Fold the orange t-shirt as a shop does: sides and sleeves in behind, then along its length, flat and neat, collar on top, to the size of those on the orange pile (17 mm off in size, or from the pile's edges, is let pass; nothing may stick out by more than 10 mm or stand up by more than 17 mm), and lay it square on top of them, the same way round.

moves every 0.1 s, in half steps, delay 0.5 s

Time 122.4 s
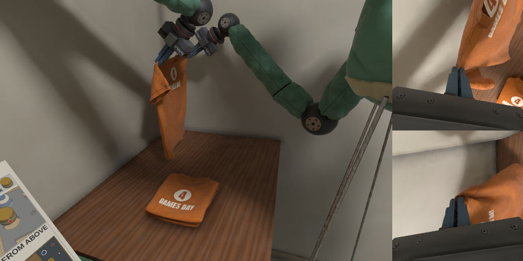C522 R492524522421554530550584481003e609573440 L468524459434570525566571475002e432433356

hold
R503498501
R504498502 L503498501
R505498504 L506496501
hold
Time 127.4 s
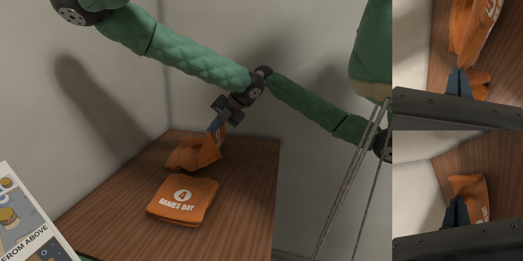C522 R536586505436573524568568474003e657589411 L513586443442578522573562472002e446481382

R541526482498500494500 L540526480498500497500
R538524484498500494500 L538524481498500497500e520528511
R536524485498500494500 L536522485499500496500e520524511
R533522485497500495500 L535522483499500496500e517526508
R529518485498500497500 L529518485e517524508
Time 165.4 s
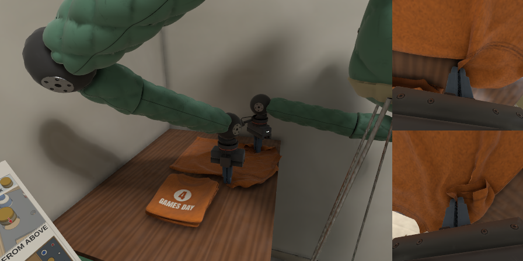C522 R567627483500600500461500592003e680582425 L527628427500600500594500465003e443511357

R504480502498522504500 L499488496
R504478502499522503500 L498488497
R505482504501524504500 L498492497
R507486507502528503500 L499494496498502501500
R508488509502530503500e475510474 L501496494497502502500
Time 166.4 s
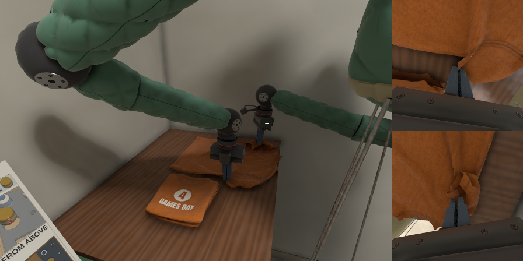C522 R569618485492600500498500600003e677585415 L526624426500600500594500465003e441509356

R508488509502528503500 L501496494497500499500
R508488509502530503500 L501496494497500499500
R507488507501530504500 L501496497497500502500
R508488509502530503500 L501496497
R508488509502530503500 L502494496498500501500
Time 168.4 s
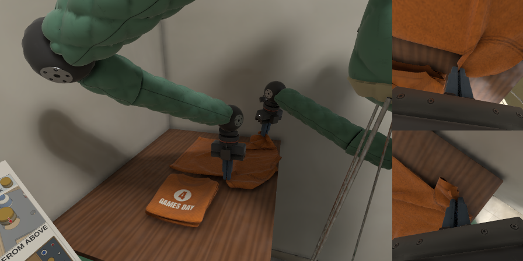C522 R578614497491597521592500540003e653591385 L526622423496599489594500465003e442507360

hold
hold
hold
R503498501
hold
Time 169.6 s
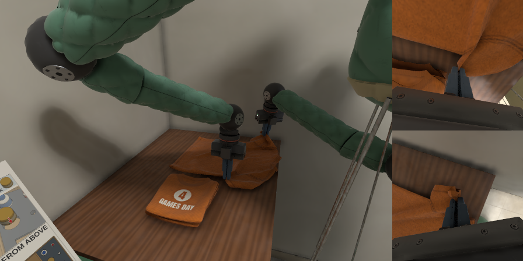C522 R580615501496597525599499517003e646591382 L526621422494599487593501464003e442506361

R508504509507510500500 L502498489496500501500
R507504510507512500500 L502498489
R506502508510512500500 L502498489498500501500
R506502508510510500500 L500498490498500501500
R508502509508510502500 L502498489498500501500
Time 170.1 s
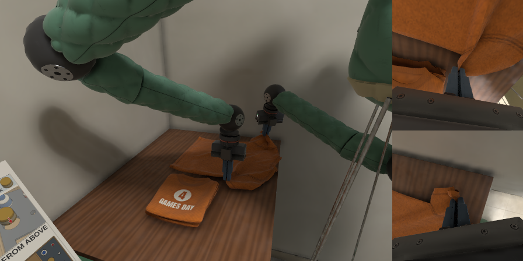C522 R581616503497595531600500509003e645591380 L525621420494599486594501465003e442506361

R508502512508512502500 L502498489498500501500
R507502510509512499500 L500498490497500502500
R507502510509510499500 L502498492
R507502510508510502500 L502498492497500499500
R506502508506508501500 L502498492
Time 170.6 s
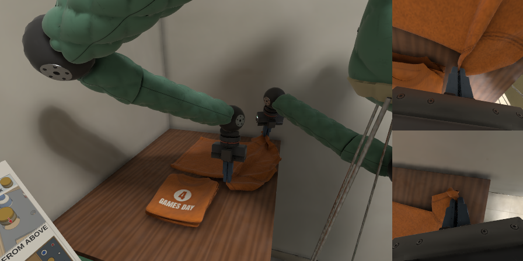C522 R582618506501592538600500499003e644591377 L525621418493598483594500465003e442506361

R504498502504504499500 L501498494498500501500
hold
hold
hold
hold
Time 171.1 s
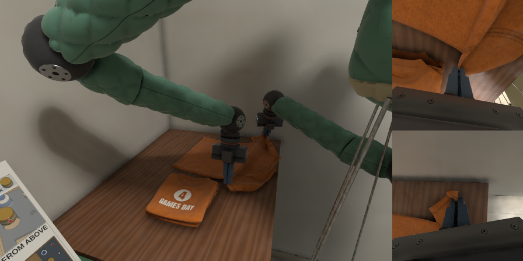C522 R584619508504590544599501489003e642590375 L525621415493598481594500465003e442506360

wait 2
R499504503 L501502504504500499500
R498510504 L500506507506500498500
R495512503498498501500 L498508508508500497500
R495512503 L500508510508500497500
R496512505500498500500 L500510510508500497500
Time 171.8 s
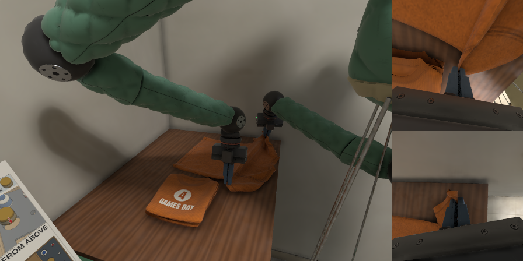C522 R584619509505589546599500489003e642590374 L525621415493598481594500465003e442506360

R497512502500498500500 L500510510508500497500
R495512503500498500500 L500508507508500497500
R495510503500498500500 L500508507506500498508
R498506501 L501504504504500499500
hold
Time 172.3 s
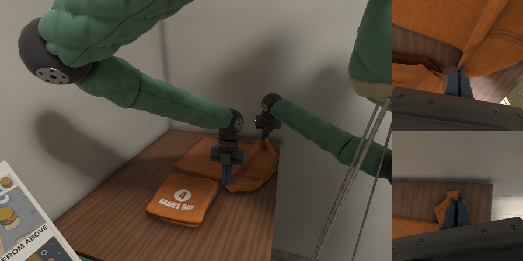C522 R582622510504589545599501490003e642590376 L525624417495599486594500465003e441507358

hold
L502498499500500500511
hold
L502496499
L502484499
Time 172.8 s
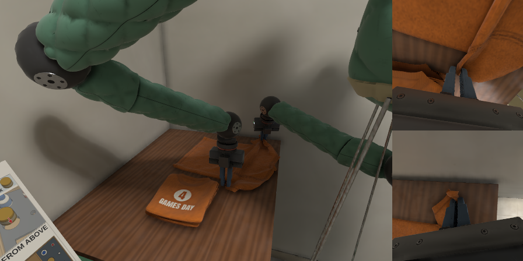C522 R581625511504589545600500491003e642591377 L524626420497600492594500465011e441509356

R503498501 L500472500500500500504e493482505
L500468500
L502468499
L500466500
R502498499 L501468502
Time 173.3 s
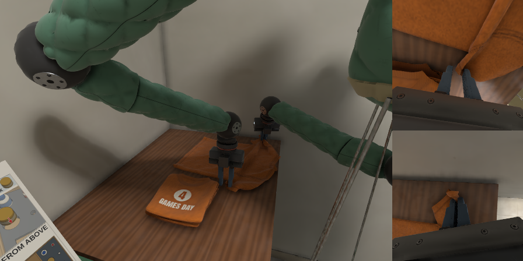C522 R581625511504589545600500491003e642590377 L524626419497600492594500465022e441509356

L503482501
hold
hold
L502496499
hold
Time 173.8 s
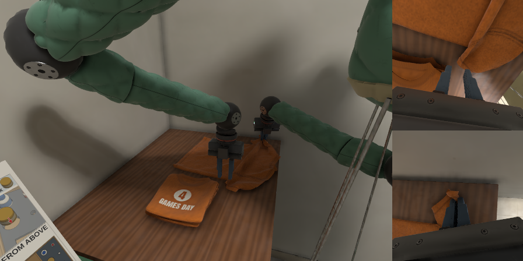C522 R581625511504589545600500491003e642591377 L524617420497600492594500465026e439504355

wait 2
L504496499
hold
L503498501
hold
L500488500502502499509
L495468503504506499500
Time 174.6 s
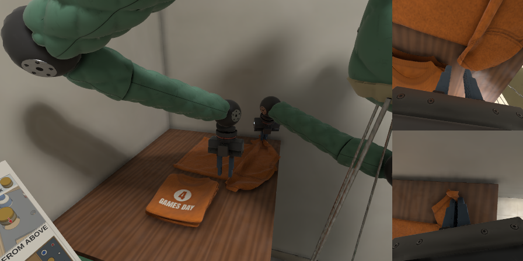C522 R581625511504589545600500491003e642591377 L524616420497600492594500465026e438503355

L491452508506512498517e486464497
L490444510506514498500e483456497
L490440510506516498510e483456492
L489436512508516497500e482456488
L484436519505518497510e484452494
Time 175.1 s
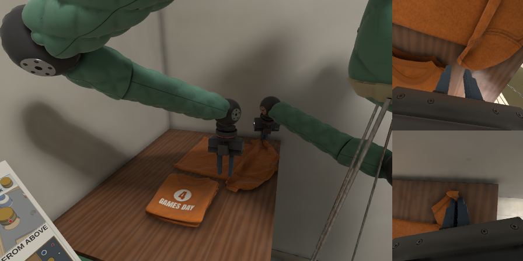C522 R581625511504589545600500491003e642591377 L524615420497600492593500464026e438502355

L477444530500520500500
L471450542498520504509
L467452547496522505500
L465452548495522503509
L463450549495522503500e503450529
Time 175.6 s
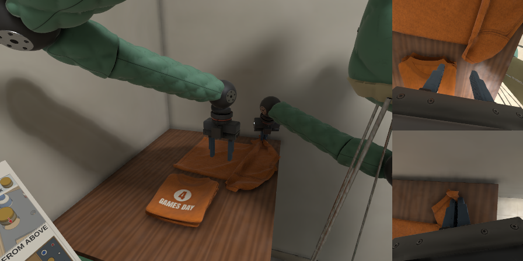C522 R581625511504589545600500491003e642591377 L520599423499600499587500451062e433491352

L462450548496522505509
L463452549496522505500
L466454545496522505508
L467454544496522505500
L468458541496520505507
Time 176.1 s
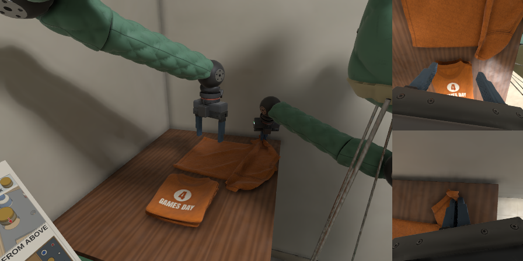C522 R581625511504589545600500491003e642591377 L511586435497600497575501434081e432478356

L471462539496518505500e509472523
L474464537496516505505e510474525
L477466533498514504500e508480519
Re496504512 L485478520498510501500e506490513
L494486509
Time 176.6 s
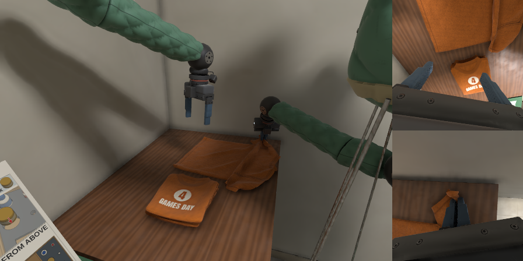C522 R581625511504589545600500491003e642591377 L500574448492599495560501420105e433467362

hold
L502496499501500502500
hold
hold
hold
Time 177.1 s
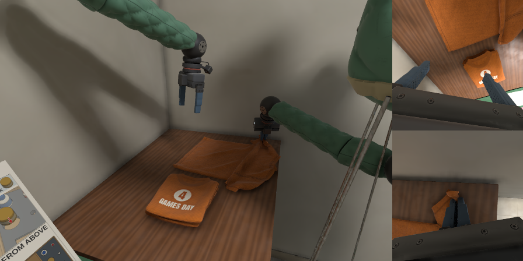C522 R581625511504589545600500491003e642590377 L494566456488599493549500413110e434459366

hold
L504500499
hold
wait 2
R503502498 L503510508499508498500
R507506495500500500510 L504520517499514498500
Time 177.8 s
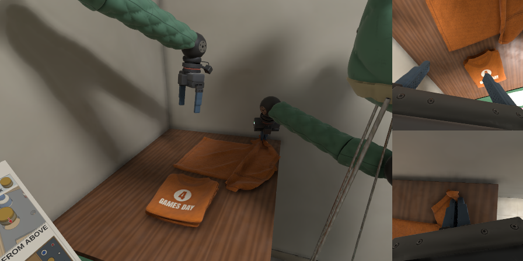C522 R581625511504589545600500491003e642591377 L494566456488599494549501413110e434459366

R506504498500500500509 L506524520501516497500
R504500499500500500521 L506524520501516497500
L505526518501516497500
R501496497500500500515 L505526518501516497500
R500484493 L505524518502516499500
R500470486500500500503 L506524520502516499500
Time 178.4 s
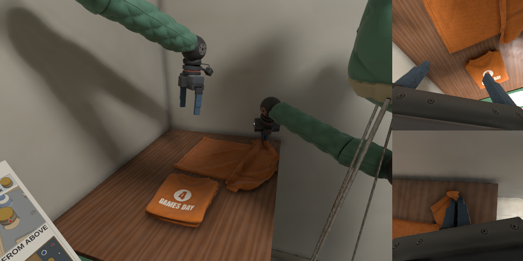C522 R582626510504589545600500491003e642591376 L494569458488599494545500411110e435461368

R500464483 L506524520501516497500e515516526
R500464483500500500503 L505524518501516497500e514520520
R500464486 L505524518501516497500e515522521
R499466484500498500508 L505524518501516497500e515522521
R497478475497488499500 L505524518501518497500
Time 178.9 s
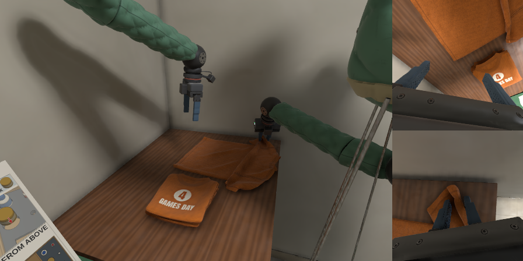C522 R582626510504589545600500491027e643591376 L495576463490599495532499405110e437466372

R497486468493476497508 L504522519501516497500
R498492465491470497500 L506524520501516497500
R497494463491468497509 L506524520502516499500
R495494465491468497500 L505524518502516499500
R497496463491470497508 L505524518501516497500
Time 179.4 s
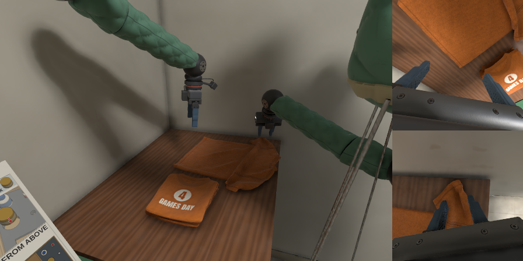C522 R581616505504589545600500492041e642591373 L496585469492600497515498401110e440470377

R497494463491470497500 L505526518501516497500
R495494465491468497508 L505526518501516497500
R495494465489468495500 L502524518501516497500
R496494462489468495509 L504524519501518497500
R496494462489470498500 L505524518501516497500e522522521
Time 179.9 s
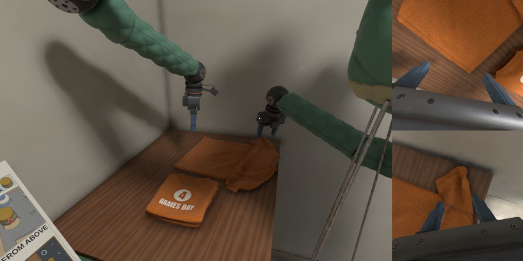C522 R580614496496592538598497519058e652591373 L497592475494600498500498400110e444475381

R497494463491470497508 L507524517501516497500
R494492463491470497500 L502524518502516499500
R495494465491470497508 L504526517502516499500
R495492465491470497500 L505524518501516497500
R495494465491470497503 L502524518501516497500
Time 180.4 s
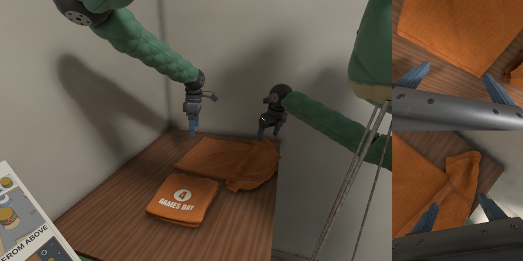C522 R578613486490596527588496547083e661591376 L498599480497600499483498401110e447481384

R493502466492472496500 L502524513502512499500
R493514466494476495500 L505522507502508499500
R493518466495478493500 L503520505500506500500
R492516467495476493505 L503520505500506500500e520522515
R493516468495478493500 L503522505500508500500e520520515
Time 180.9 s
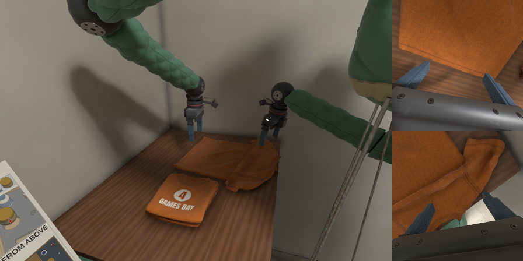C522 R577612478487598516573498568099e669589380 L499606485499600499470499405110e452486389

R493518468495478493503 L503524505500508500500e521520517
R492518467495476493500 L503524505501506502500e521526513
R493516468497478492500 L503522505501506502500e521526513
R497518478499488496500 L503522501
R499522491499496498500 L500522500
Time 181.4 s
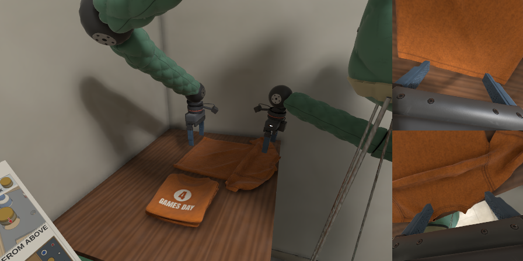C522 R575615468490599506552500585107e675589384 L500614489500600499460499408110e456491391

R499522496 L501522497
R499520498 L501520497
R501512497 L501512497
R501502497
hold
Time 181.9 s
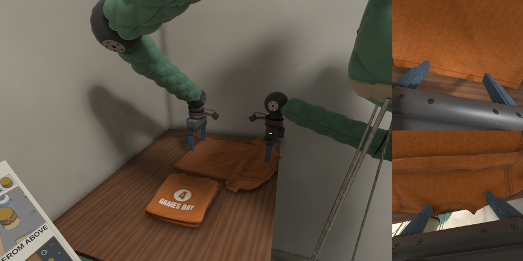C522 R573621461495600502536500593110e678588388 L500621491500600499455499411110e459496394

hold
hold
L498496497
R498498497 L497496495
hold
hold
